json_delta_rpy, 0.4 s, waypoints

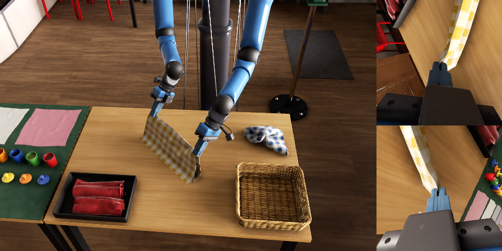R 426 -211 135, 47 -39 -79, 61 -51 61, 3. L 620 19 135, 46 -39 -80, -61 51 -61, 3. Base. Camera 1449 165 1156, -68 -15 -72, -18 98 -3

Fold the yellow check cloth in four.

{"right": {"position": {"x": -21.6, "y": 18.6, "z": -14.6}, "rotation": {"roll": 2.0, "pitch": 2.7, "yaw": 0.1}, "grip": 0.02}, "left": {"position": {"x": -21.6, "y": 18.4, "z": -14.2}, "rotation": {"roll": 2.0, "pitch": 2.2, "yaw": -0.5}, "grip": 0.02}, "base": {"forward": 0.0, "left": 0.1, "turn_left": 0.0}}
